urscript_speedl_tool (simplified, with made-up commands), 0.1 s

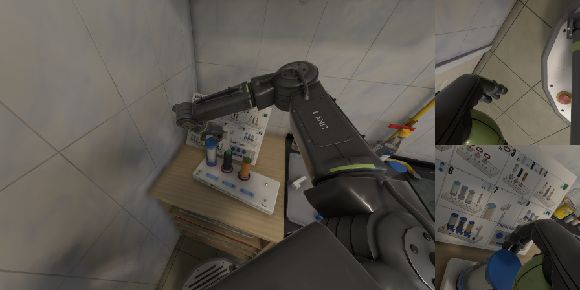R -24 444 459, 1 100 1, 73 -1 68, 60, tips 14 7 125, 24 82 126, 6 83 125, -10 43 56, -22 42 51. L -234 958 -185, 54 61 -59, 69 -71 -10, 96, tips 15 12 123, 21 -106 124, 4 -106 125, -13 -107 122, -28 -104 102. Base. Head -25 45. Camera 1445, 0 71 71, 100 0 0

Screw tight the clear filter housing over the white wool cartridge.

right: speedl(in_tool([0.000, 0.000, 0.000, 0.02, 0.00, -1.98]), a=5)
right: rq_move(94)
right: set_thumb([0.000, 0.000, 0.000])
right: set_index([0.000, 0.000, 0.000])
right: set_middle([0.000, 0.000, 0.000])
right: set_ring([0.000, 0.000, 0.000])
right: set_little([0.000, 0.000, 0.000])
left: speedl(in_tool([0.000, 0.000, 0.000, 0.00, 0.00, 0.00]), a=5)
left: rq_move(0)
left: set_thumb([0.000, 0.000, 0.000])
left: set_index([0.000, 0.000, 0.000])
left: set_middle([0.000, 0.000, 0.000])
left: set_ring([0.000, 0.000, 0.000])
left: set_little([0.000, 0.000, 0.000])
set_base([0.000, 0.000, 0.00])
set_head([0.00, 0.00])
